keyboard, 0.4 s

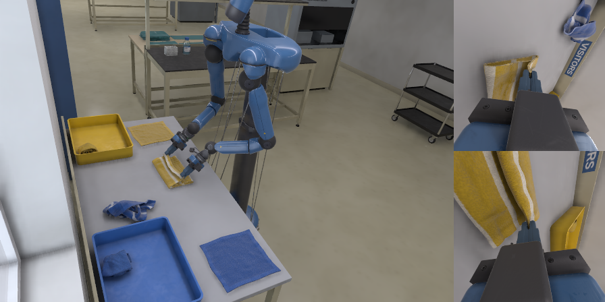R -244 1164 1732, -65 66 -37, -58 -75 -33, 4. L -123 1163 1525, -65 67 -37, -58 -75 -33, 4. Base. Camera 2045, 6 54 84, 99 -11 0

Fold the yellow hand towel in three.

R> d11 f16 w6 k3 j5 x3 L> d11 f17 w6 k2 j5 x1
